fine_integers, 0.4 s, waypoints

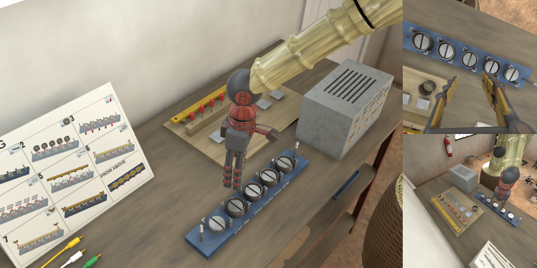R 430 408 939, 0 0 -100, -54 84 0, 62. Base. Camera -99 910 1740, 60 -44 -67, -59 -81 0
43031,40753,93947,-8783,30155,65,6239,0,0,0

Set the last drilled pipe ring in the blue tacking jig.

54692,30533,93137,-12197,28871,61,6334,-3,13,2
